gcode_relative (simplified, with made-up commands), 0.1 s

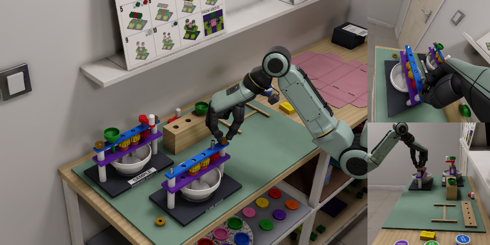R 547 91 180, -1 -1 -100, 89 45 -1, 6, tips 19 43 149, 31 69 151, 8 68 150, -13 48 80. Base. Camera 115 1134 1000, 39 -72 -57, -87 -49 3

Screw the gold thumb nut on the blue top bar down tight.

G91 G1 X0.3 Y-1.1 Z-1.0 A-0.4 B-0.1 C10.0 S6.2
